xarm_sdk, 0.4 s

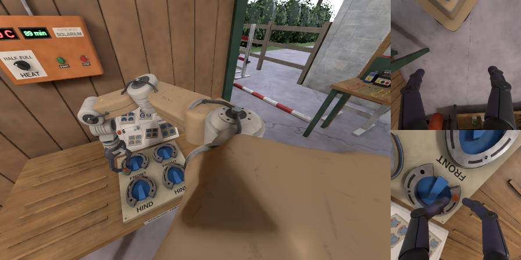R 469 -389 72, 0 0 -100, 20 98 0, 24, tips 0 -21 146, 0 20 147. L 307 313 97, 0 0 -100, -63 77 0, 126, tips 0 74 147, 0 -73 147. Base. Head -75 39. Camera 42 -83 617, 20 -75 -63, -97 -26 0
right.set_servo_cartesian([468.7, -389.0, 71.7, 179.8, 0.0, 168.3])
right.set_gripper_position(165)
right.move_thumb(0.0, -20.8, 146.3)
right.move_index(0.0, 20.3, 146.9)
left.set_servo_cartesian([306.7, 313.2, 97.1, -180.0, 0.2, -140.7])
left.set_gripper_position(850)
left.move_thumb(0.0, 74.1, 146.5)
left.move_index(0.0, -73.0, 146.8)
base.move(0.0, 0.0, 0.0)
head.move(-75.1, 38.8)

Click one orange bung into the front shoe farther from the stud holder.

right.set_servo_cartesian([469.4, -389.5, 75.2, 179.8, -0.2, 168.3])
right.set_gripper_position(153)
right.move_thumb(0.0, -17.8, 146.3)
right.move_index(0.0, 18.1, 146.4)
left.set_servo_cartesian([306.9, 313.2, 96.9, -180.0, 0.3, -140.7])
left.move_thumb(0.0, 74.0, 146.6)
left.move_index(0.0, -72.6, 146.9)
head.move(-74.9, 38.9)
